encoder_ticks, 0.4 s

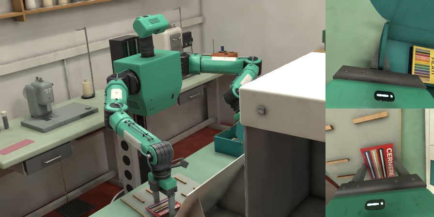R joints 88 47 -95 31 94 -86 -94, 707 -652 825, -1 -1 -100, 98 -20 -1, 79. L joints 86 32 -97 109 45 -75 85, 646 90 832, 62 -2 -79, -2 -100 1, 9. Torso joints 519. Base. Camera 1647 -1607 1650, -65 69 -32, 74 66 -8
3046,2579,966,2397,3121,1073,975,79,3023,2417,939,3293,2559,1194,3010,9,519,0,0,2048

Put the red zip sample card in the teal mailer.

3132,2604,937,2500,3124,1016,1208,66,3013,2417,931,3295,2521,1199,3030,0,518,0,0,2048
